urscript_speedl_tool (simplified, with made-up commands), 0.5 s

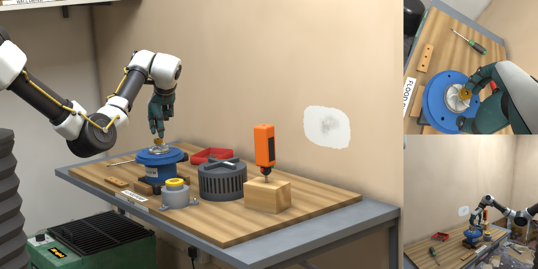R -157 438 1916, 0 100 0, -28 0 96, 44, tips 15 17 125, 24 76 125, 6 77 125, -10 40 66, -22 39 60. Base. Camera 640, -2 23 97, 100 7 0

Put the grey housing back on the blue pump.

speedl(in_tool([-0.004, -0.093, 0.000, 0.00, 0.00, 0.21]), a=5)
rq_move(93)
set_thumb([0.000, -0.012, 0.000])
set_index([0.000, 0.013, 0.000])
set_middle([0.000, 0.010, 0.000])
set_ring([0.000, 0.000, 0.000])
set_little([0.000, 0.000, 0.000])
set_base([0.000, 0.000, 0.000])
